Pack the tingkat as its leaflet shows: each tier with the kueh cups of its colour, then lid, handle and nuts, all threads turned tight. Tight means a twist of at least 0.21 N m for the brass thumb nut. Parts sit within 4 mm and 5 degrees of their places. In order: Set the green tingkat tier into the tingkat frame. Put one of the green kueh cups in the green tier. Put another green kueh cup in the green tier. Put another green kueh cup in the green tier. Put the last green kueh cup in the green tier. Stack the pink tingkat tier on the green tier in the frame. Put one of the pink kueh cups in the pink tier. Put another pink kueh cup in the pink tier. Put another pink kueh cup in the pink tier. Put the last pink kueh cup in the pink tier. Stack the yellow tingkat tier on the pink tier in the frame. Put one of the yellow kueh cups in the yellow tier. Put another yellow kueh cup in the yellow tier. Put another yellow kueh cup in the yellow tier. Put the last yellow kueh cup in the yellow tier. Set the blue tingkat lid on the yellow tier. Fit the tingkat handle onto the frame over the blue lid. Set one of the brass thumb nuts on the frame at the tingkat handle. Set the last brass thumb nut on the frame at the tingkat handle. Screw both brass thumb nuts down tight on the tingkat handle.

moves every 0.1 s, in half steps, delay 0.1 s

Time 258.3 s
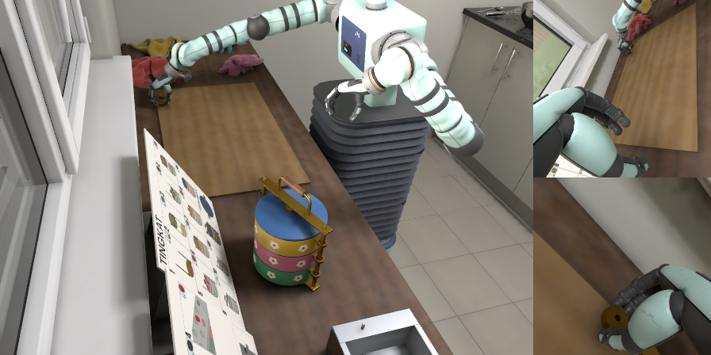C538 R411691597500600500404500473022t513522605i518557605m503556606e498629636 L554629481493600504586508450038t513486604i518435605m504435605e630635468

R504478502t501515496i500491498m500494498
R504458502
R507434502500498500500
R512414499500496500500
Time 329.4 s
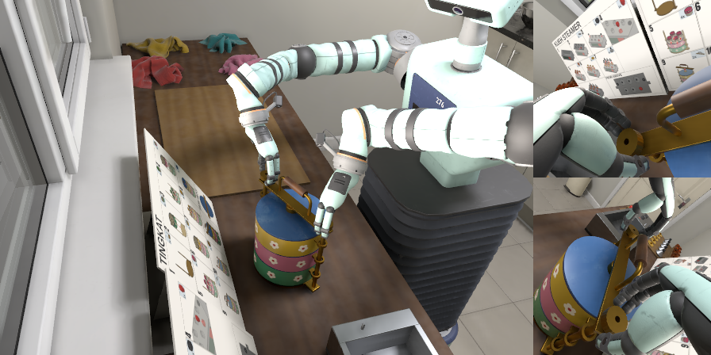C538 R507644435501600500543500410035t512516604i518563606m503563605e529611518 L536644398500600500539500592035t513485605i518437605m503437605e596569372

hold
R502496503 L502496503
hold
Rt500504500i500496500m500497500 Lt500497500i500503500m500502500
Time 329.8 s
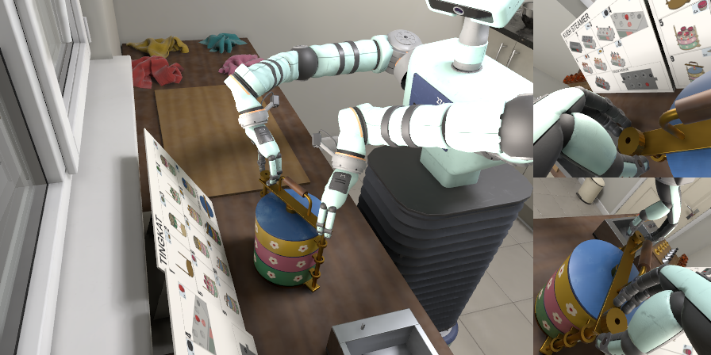C538 R507643435500600500547500412035t512516604i518563606m503563605e529611517 L537644397500600500535500594035t513485605i518437605m503437605e595569374

Rt500506500i500493500m500495500 L500498503t500495500i500505500m500505500
R502498503500502500500m500495500 L500498503503500500500
Rt500505500i500493500m500494500 L501496502503502500500t500495500i500505500m500505500
Rt500499500m500494500 L503496500500502500500t500496500i500505500m500505500
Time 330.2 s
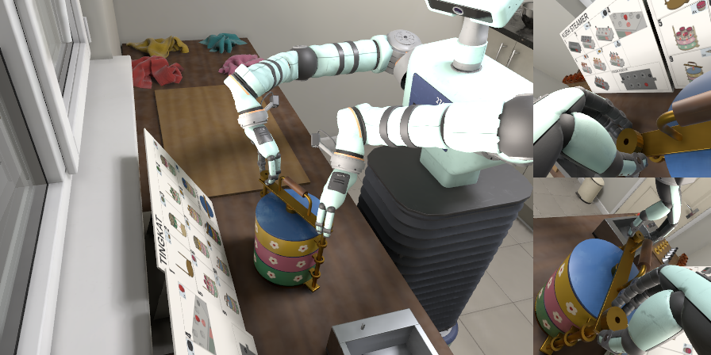C538 R507644435500600500546500411026t512520605i518557606m503559605e529611517 L536644398500600501535499594027t513481605i518441605m503441605e595569373

R502496503500502500500i500498499m500494500 Lt500501500i500505500
Rt501504499i500495498m500499499 Li499500500m500505500
R501498504500502500500t501511498i500492498m500499499 L501498502500502500500m500505500
R501498504500504500500t501516496i500490497m500497498 L502498503500504500500t500497499i500502499m501500500
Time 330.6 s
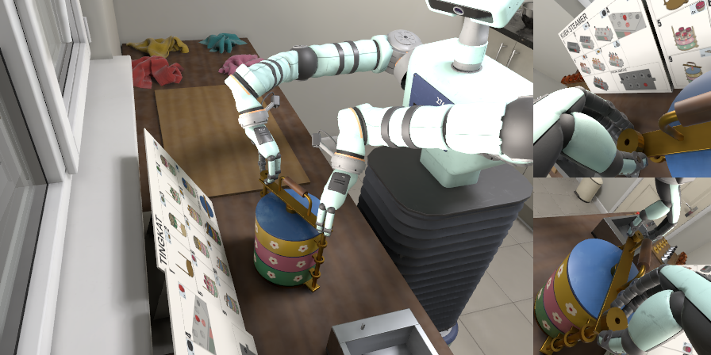C538 R507644435500600500545500411024t512519605i518555606m503555606e529611518 L536644397500600501536499593024t513482605i518444606m503445605e595569373

R501496504500512500500i499489497m500496498 L501496504500512500500t500491498i500506499m501500499
R502496503500526500500 L501496504500526500500t500487497i500508498m500502498
R501496502500554500500m500495498 L502496503500554500500t500489498
R500496503500582500500 L502496503500578500500m500503499
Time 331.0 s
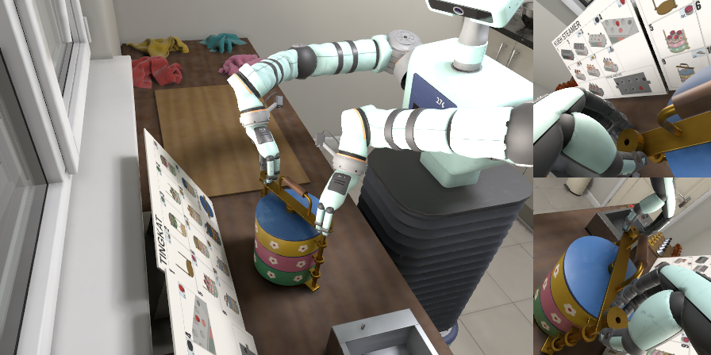C538 R507644435500600500535500407021t512521604i518554606m503556605e528611520 L536644397501600501546499589022t513480604i518445605m504445605e597571371

R501496502500592500500 L502496503501586502500i500508498
R501498502500594500500 L502496503501588502500t501489498i499509498m501504499
R501496502498594501500 L502498503501590502500t501487497i499510497
R500496503500594500500 L502498503501590502500i499511497
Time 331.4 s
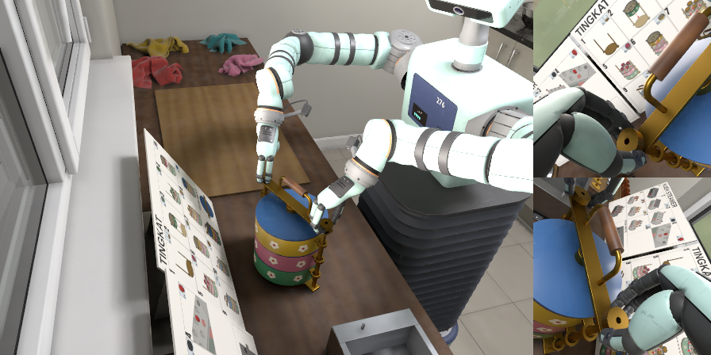C538 R507644435501600501470501404021t512521604i518554606m503556605e526603529 L536644398501600500589499545021t513479604i518444606m503445605e611579360

R500498503500594500500 L502498503501588502500
R501498504501594502500 L504498502501588502500
R501496504500594500500e530450431 L503498500503590500500
R502496503500588500500 L501496502501582502500
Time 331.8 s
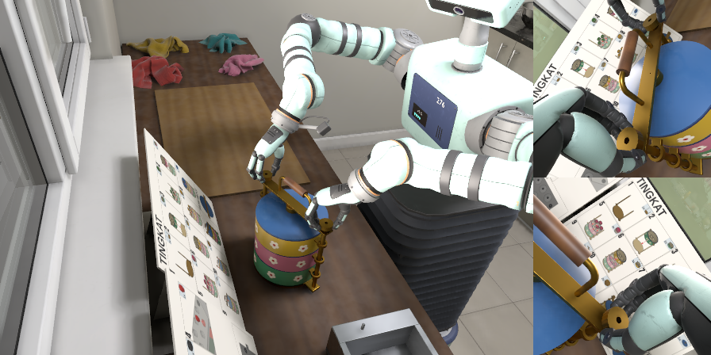C538 R507644435500600501415501447021t512522604i518555606m503556605e530591522 L536644398501600500598499479021t514478604i517444606m504445605e621584356

R502496503501554502500 L501496502501550502500
R502496503501520502500
R504496505500504500500 L501496504500504500500
Lt498488497m500505498
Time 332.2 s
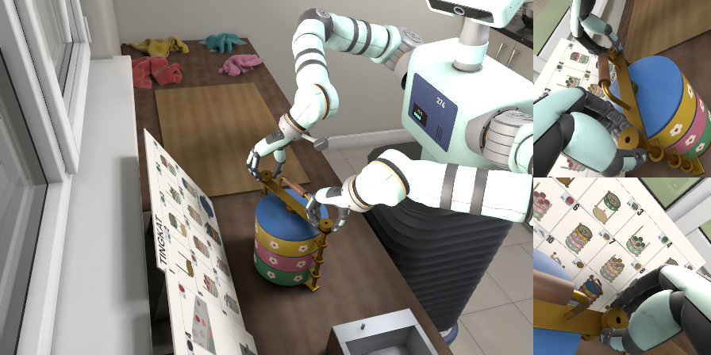C538 R506644435500600500401500487021t512522604i518555606m503556605e534585512 L536644397500600500582500443021t515478604i517444606m504446605e621586355

hold
Rt502511498i500492498m501497499 L502496503t498491498i500509498m500503499
R504496505499498498500t501504499i500497499m500499499 L505496503t499497499i500503499m500501499
Rt500499500i500501500m500501500 L507496505500498500500t500501500i500499500m500499500
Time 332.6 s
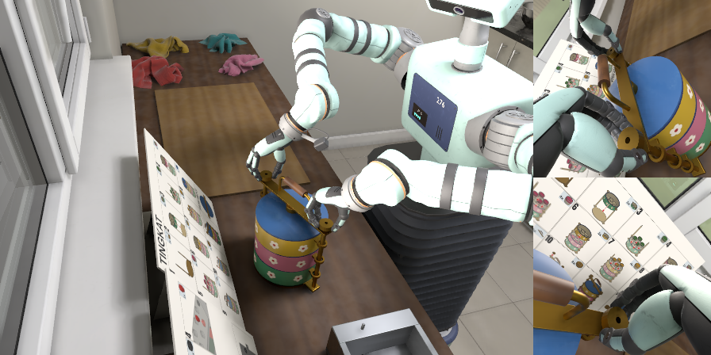C538 R506644435500600501401500487021t512522604i518555606m503556605e535585512 L536644397500600500582500442021t515479605i518444606m504446605e621586355

Rt500499500i499501500 Li500499500m500499500
R505496503499496498500t500498500i499502500m500502500 L504496505499496498500t501502500i500498500m500498500
R504496505500488500500t500498500i500502500m500502500 L504496505499488498500t501503500i500498500m500498500
R502498503500474500500t500494500i500506500m500506500 L502496503500474500500t500506500i500494500m500494500
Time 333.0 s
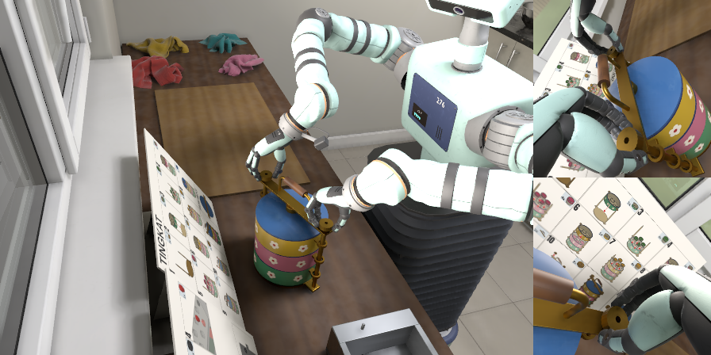C538 R507644435501600500401501485025t512520604i518557606m503558605e534585513 L537644398500600500583500444025t515480605i518441606m504443605e621586355

R502498503499444498500t500496500i500507499m500505500 L502496503500448500500t499504500m500493500e502482506
R502498503497418500500i500504499 L502498503499424498500t498502500i500497499m500495500
R502498506497408500500 L499496506499412498500m500498500
R501496504500406500500 L498496504500410500500
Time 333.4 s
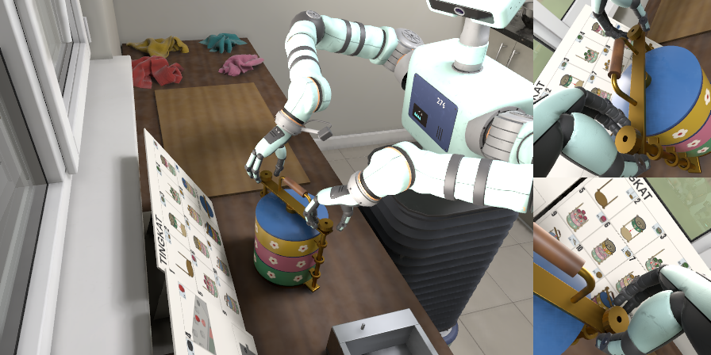C538 R507644435501600500415501448035t512516604i518564605m503563605e530591522 L537644398501600500598499478035t514485605i518436606m504437605e621583356

R502496503498406501500 L500496503500410503500t499500500
R501498502497404500500 L501496502498410501500
R500498503499406498500 L501496502499410498500
R501498504499406498500 L500498503499410498500
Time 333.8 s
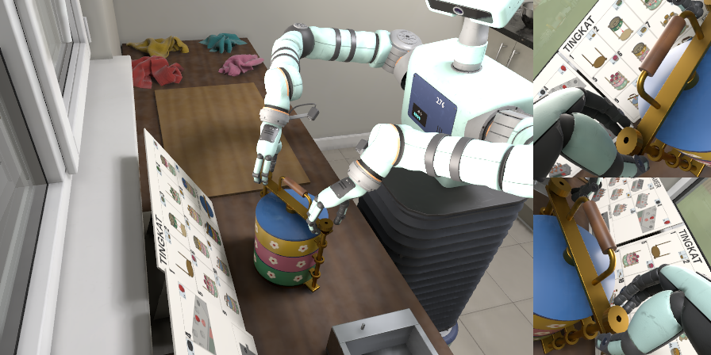C538 R507644435500600501471501404035t512515604i518563605m503563605e526603530 L537644398500600501589499545036t513485605i518436605m504436605e612579360

R501496504497404500500 L501498504499410498500i500501500e420456560
R502496503498410501500 L502496503499416498500
R505498503498446501500 L504494502497448500500
R507498502498482501500 L504496502497480500500
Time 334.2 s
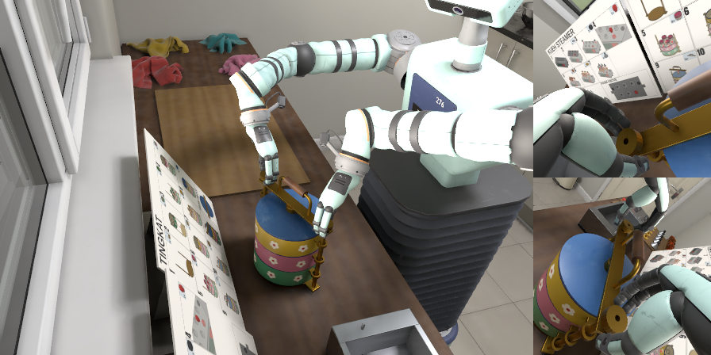C538 R506644436501600500539500408035t512515604i518563605m503563605e528610520 L536644398500600501543499590035t513485605i518437605m504436605e597570371

R504496502
hold
Rt500504500i500498500m500497500 Lt500497500i500502500m500503500
R501496502t500506500i500496500m500495500 L501498502502502499500t500495500i500504500m500505500
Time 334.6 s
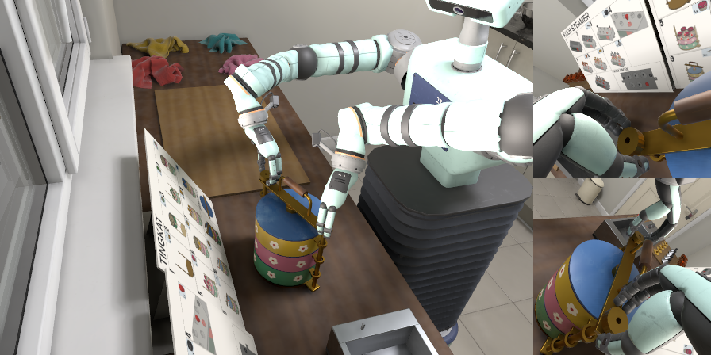C538 R507644435500600499547499412035t512515604i518563605m503563605e529611518 L537644398500600500535500594035t513485605i518437605m504436605e595568374

R500496500501500502500i500496500 L500498500t500495500i500504500m500505500
R501496502501502502500t500504500i500496500m500495500 Lt500495500i500504500m500505500
Rt500499500i500496500m500495500 Lt500496500i500504500m500505500
Ri500496500m500495500 L502496503498502501500t500501500i500504500m500505500
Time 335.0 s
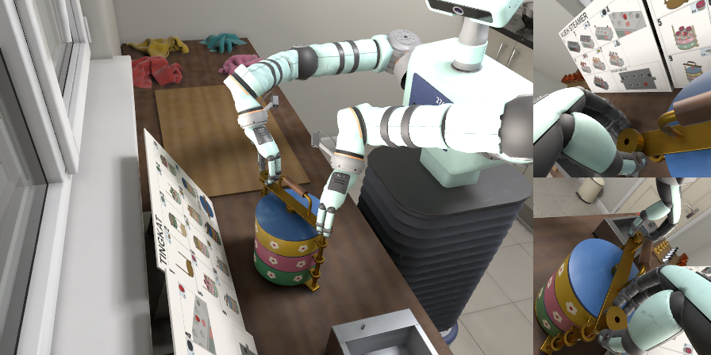C538 R507644435500600500546500411026t512520604i518559605m503558605e529610517 L536644397501600501535499594026t513480605i518442605m504442605e595569373

Ri500496500m501500500 Li500502500m500503500
R501496502500502500500t500501500i500500501m500499500 L501498502500502500500t500494498m500501499
R502496503500504500500t501506499i500498499m500498499 L502498503500504500500t500487497i500504498m500502498
R502498503500512500500t501511498i500495499m500496499 L502496503500512500500m500502499
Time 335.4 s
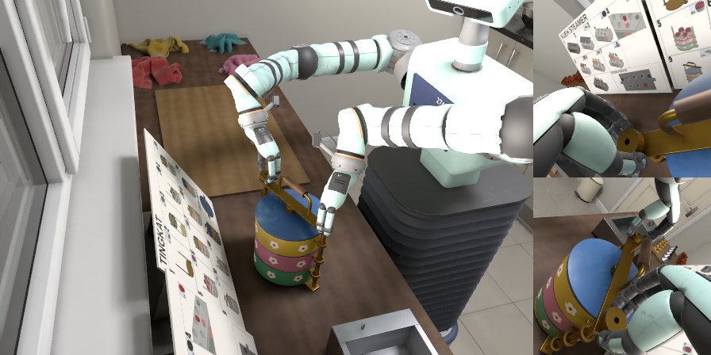C538 R507643435500600500545500411025t512519605i518556605m503556605e529610517 L536644397500600500537500593024t513481605i518444605m504445606e595569373

R502498503500526500500i500495498 L501496502500526500500t500490498i500505499m500503499
R503496500501556502500i500494498m500495498 L501496502500554500500t500490498
R503496500501582502500t501509498 L503496500501578502500t500488498i499507499m500504499
R503496500498590501500t501510498i499493499 L504498502501586502500t500487497
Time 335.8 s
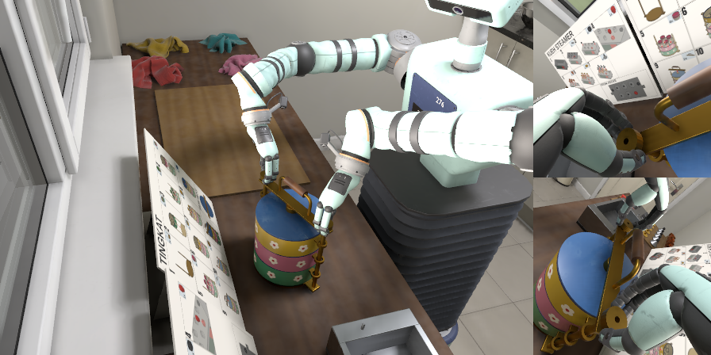C538 R507644435500600501523501403022t512521604i518555605m503555605e527609523 L536644398501600500557499582022t513478604i518444605m503444605e600572368

R503496500497592500500t502512497i499493498 L503498500501590502500i500508498m500505499
R503496500499594498500t502514497i499492498m501495499 L503498500501590502500
R503498500500594500500 L503498500501590502500m501505498
R503498500500594500500m501494498 L503498500500590500500
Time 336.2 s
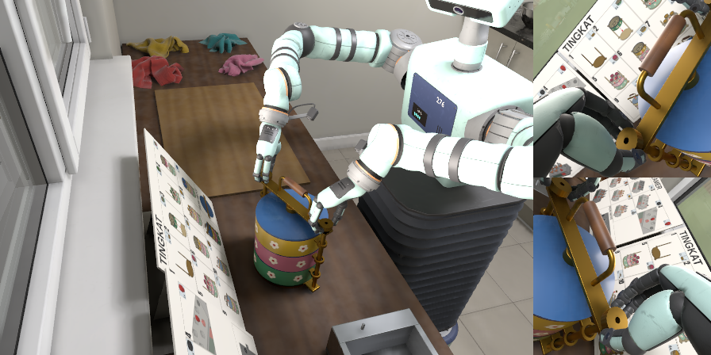C538 R507644435500600501455501411021t512521604i518555605m503555605e527599529 L536644398501600500596499529021t514478605i518444605m503444605e615581358

R501498502500594500500e524446440 L503498500500590500500
R501498502500594500500 L503498500503590500500
R501496502501588502500 L501498502503584500500
R503496500501556502500 L501496502502552503500e486506501
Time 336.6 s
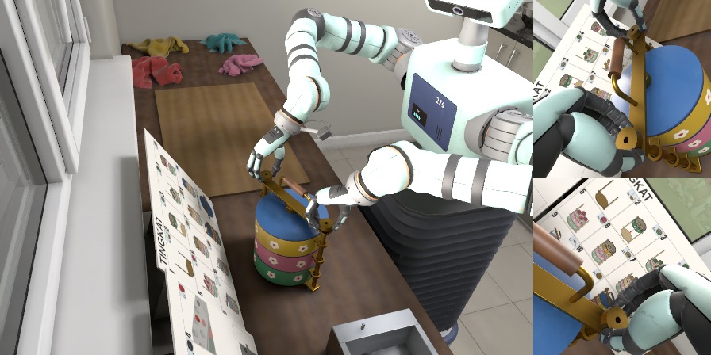C538 R506644435501600500407501462021t512522604i518555605m504555605e532586518 L537644398501600500593499462021t513477604i519443605m504444605e622585356

R504496502501520502500 L501496502501518502500
hold
hold
R504498502t502510497i500494498m500495498 L502496503t500491498i499506498m500504499
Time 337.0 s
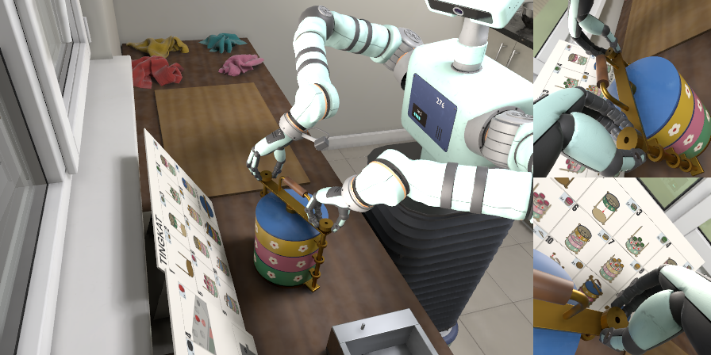C538 R506644435499600500401500486021t512522604i518555605m504555605e535583512 L537644398501600500581500442021t514477604i519443605m504444605e621585356

Rt501503499i500498499m500498499 L504496505501498502500t500497499i500502499m500501499
R504498502499498498500t500499500i500501500m500501500 Lt500501500i500499500m500499500
R504498502499496498500t500499500i500501500m500501500 L502496503498498501500t500501500i500499500m500499500
R502498503500488500500t500498500i500502500m500502500 L501496504498488501500t500502500i500498500m500498500
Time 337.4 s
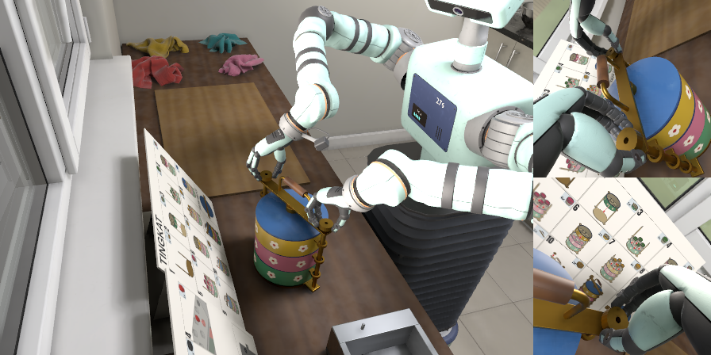C538 R506644435500600500401500485023t512521604i518556605m503556605e535584512 L537644398500600501582500443023t513479604i519443605m504443605e621585355

R502498503500474500500t500497500i500502500m500502500 L501496504500474500500t500502500i500497500m500498500
R502498503500446500500t500495500i500505500m500506500 L502496503500448497500t500505500i500495500m500495500
R502496503499418498500t501496500m501506499 L504498505500422497500
R502496506499408498500 L502496506500412500500
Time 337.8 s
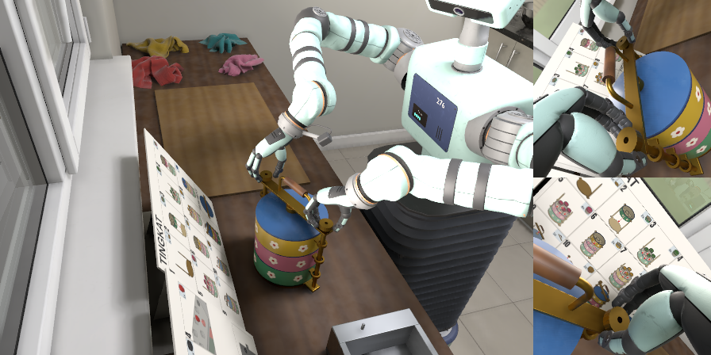C538 R507644434500600501407500463029t511518604i518559605m503560606e532587518 L537644397501600500593499462029t513481605i519439605m504440605e622584356

R501498507500406500500m500501500 L498494504498410501500i499499500
R501498504499406498500 L500496503498410501500
R500498503499406498500 L501498502500408500500e434468529
R500498503497406500500i500501500 L501498502500408500500
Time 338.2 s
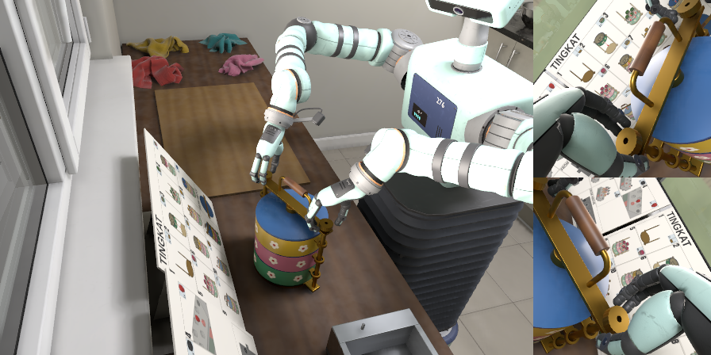C538 R507644435501600501454501411035t512516604i518562605m504564605e527598529 L537644398500600500596500528035t513484605i518437605m504437605e615580358

R501496504497406500500 L500496503500410500500
R501496504498406501500 L502496503499410498500
R502498503498410501500 L502496503499416498500
R504498502499444498500 L502496503499446498500
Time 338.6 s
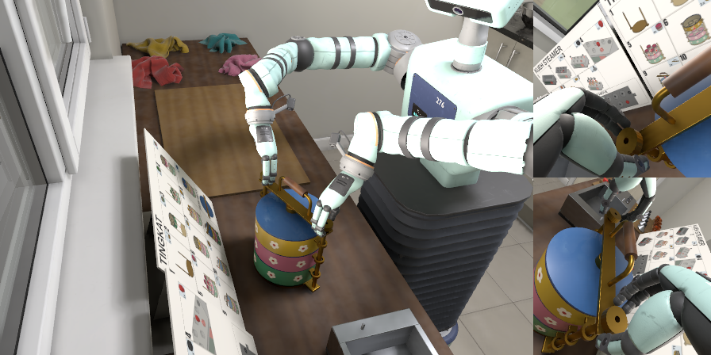C538 R507644435500600501523501403035t512515604i518563605m503563605e527609524 L536644398499600501556499583035t513484605i518437605m504437605e600572368

R506496501500482500500
hold
hold
hold
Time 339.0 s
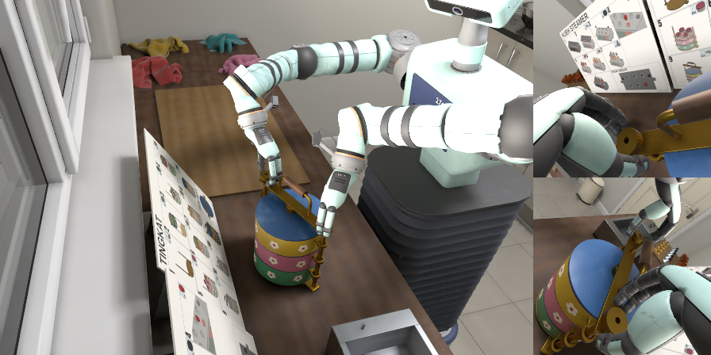C538 R507644435501600500547500412035t512515604i518563605m503563605e529610517 L536644398500600500535500594035t513484605i518437605m504437605e595569373

hold
R500498503t500505500i500495500m500495500 L499498498t500494500i500505500m500505500
R500498503 L499500496
R501498504498502501500m500495500 Li500505500m500505500
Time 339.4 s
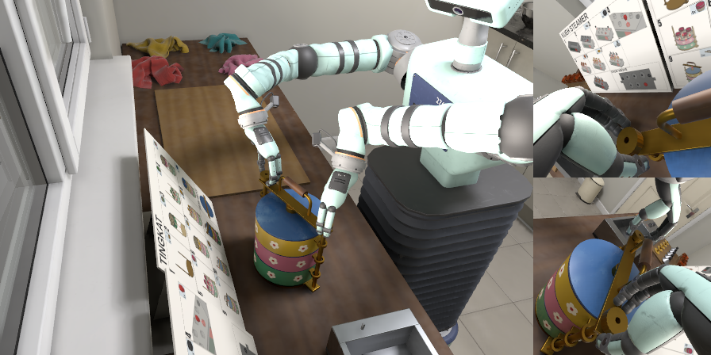C538 R507644435500600500546500411034t512516604i518562605m503562605e529610517 L536644398500600500535500594033t513484605i518438605m504438605e595569373

Rt500504500i500495500m500495500 L501496502497502500500t499500500i500505500m500505500
R502496503t500504500m500495500 Li500505500m500505500
Rt500504500i500498500m500499500 L501498502500502500500i500505500m500505500
R501496502500502500500t500503499i499498499m500499499 Li500499500m500506500
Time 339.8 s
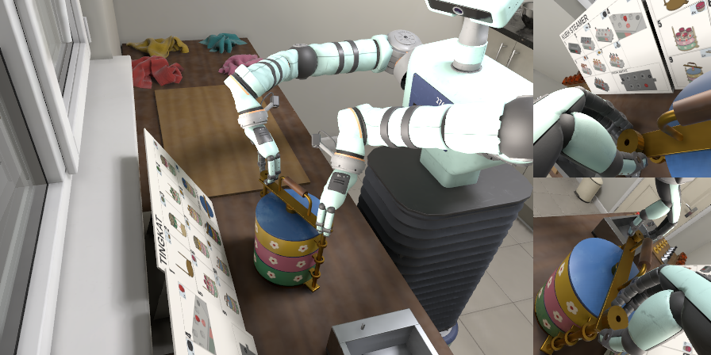C538 R507644435500600500546500411024t512521604i518557605m503557606e529610518 L536644397500600499536500593024t513481605i518444605m504445605e595569373

R502496503500504500500t501508498i499495499m500497499 L504496502500504500500t500495499i500502499m500501499
R502498503500512500500t501513496i499492498m500495498 L502496503500512500500t501489498i500505499m500501499
R502496503500526500500 L502498503500526500500t501488497i500507498m500502498
R503496500501556502500t501511497m500495498 L502498503500554500500
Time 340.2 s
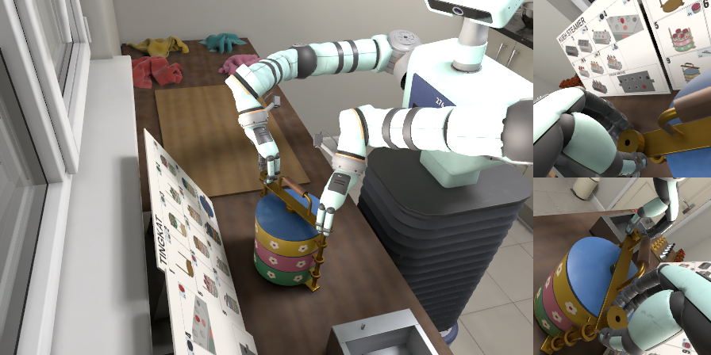C538 R507644435500600500541500409022t513522604i518556605m503556605e528610519 L536644397500600500540500591022t513481605i518445605m503446605e596570372

R503498500501582502500t501509498 L501496502500578500500t500490498i500507498m500504499
R503496500498592501500t501511498e493454543 L503496500501588502500t500489498i499508498m500504499
R501496502497592500500t501512497i500492498 L503496500501592502500t499488497m500505498
R501498502499592498500t501514497 L504498502500592500500t499486496i499510497e567530468
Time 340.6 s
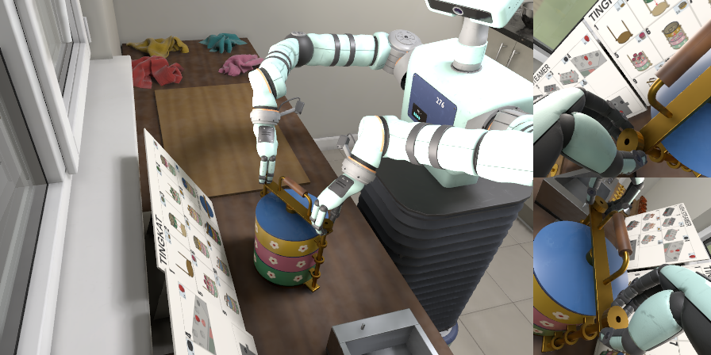C538 R507644435499600501488501401022t512522604i518556605m503556605e526604529 L536644397500600500581500559021t514479604i518445605m503447605e607578362

R501498502499594498500m501495499 L504498502500592500500
R501496502500594500500 L503498500502592499500t498487497
R501498502500594500500 L503498500503590500500m501505498
R501498502500596500500 L503498500503590500500
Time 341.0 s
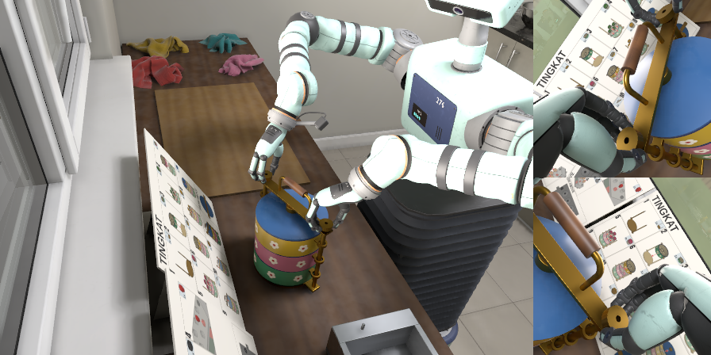C538 R507644435500600500426500432021t512522604i518556605m504556605e529591525 L536644398501600499600499492020t514478604i518444605m503446605e620583356

R500496500500590500500 L502496499501586502500
R501496502498554501500 L500496500501552502500
R501496502498518501500 L501496502501518502500
hold
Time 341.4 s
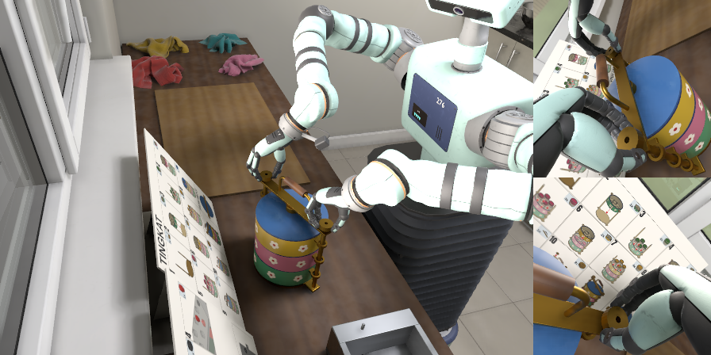C538 R506644435500600500401500485021t511522604i518555605m504556606e535583512 L536644397500600500580500440020t514478604i518444605m503446605e620586355

hold
Rt502510497i499495498m500496498 L501496502500498497500t498491498i500509498m500505499
R502498503t501504499i500498499m500499499 L504496502502498496500t499497499i500503499m500502499
R502498503502498499500t500499500i500501500m500501500 Lt500501500i500499500m500499500
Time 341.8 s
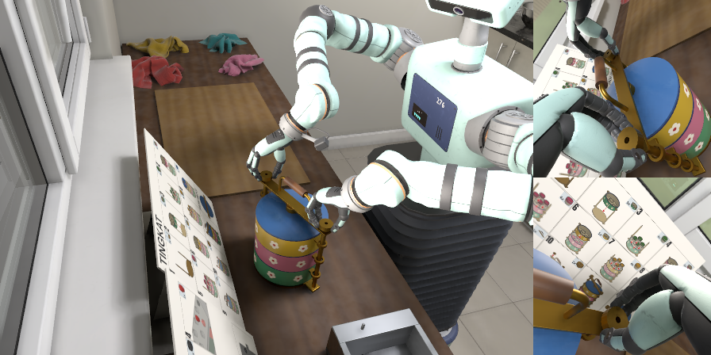C538 R506644435500600500401500486021t511522605i518555605m504556606e535583512 L536644397500600500579500439021t514478604i518444606m503446605e620586355

R502496503502496499500t500499500i500501500m500501500 L502496503502496499500
R502496503500488500500t500498500i500502500m500502500 L504496505500486500500t500502500i500499500m500498500
R502496503498474501500t500498500i500503500m500503500 L504496505500474500500t500503500i500498500m500498500e501488504
R502498503499446498500t500495500i500506500m500506500 L502496503499446498500t500506500i499495500m500493500
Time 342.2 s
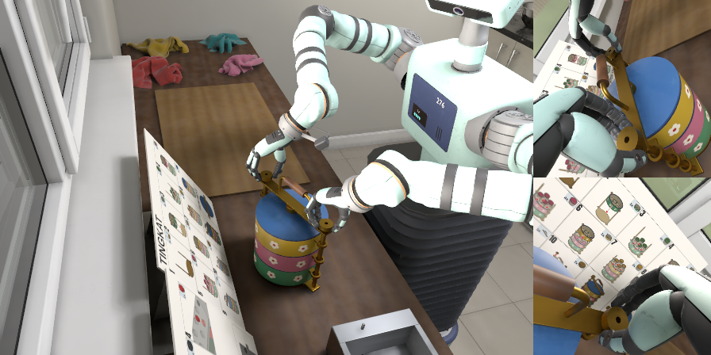C538 R506644435500600501402500482025t511519605i518557605m504558605e535583513 L537644397500600500582500443024t514479604i518441606m503443606e621586355

R502498503499418498500t501496500 L501496504499420498500t499504500i499495499m500493499
R502496506500408500500m500503500 L501496504499412498500t499503500m500495499
R502496506500406500500t501499500 L500496503500408500500t499501500i500499500m500499500
R501498504497404500500t501500500 L500496503498406501500
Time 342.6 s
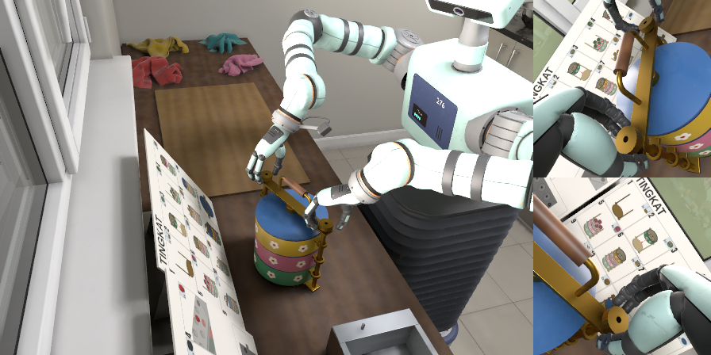C538 R507644435500600501425501434035t512515605i518563605m504563605e529591525 L537644398502600500600498492035t514484604i517436605m503436605e620582357

R500498503497404500500i499500500 L500496503498406501500
R500498503499406498500 L500498503499408498500i500501500e421462542
R502498503499406498500 L501498502499408498500
R502496503497406500500 L501496502497406500500
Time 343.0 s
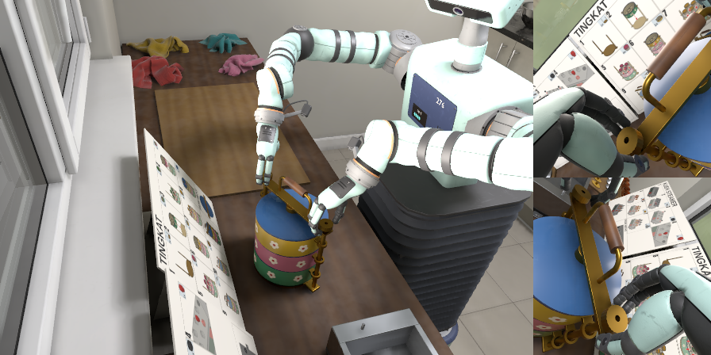C538 R507644435500600501488501401035t513515604i518563605m504563605e526604529 L536644398501600501581498558035t513484604i518436605m503437605e608576362

R502496503497412500500 L502496503497414500500
R502498503498444501500 L502496503499448498500
L504496502499480498500
L504496502
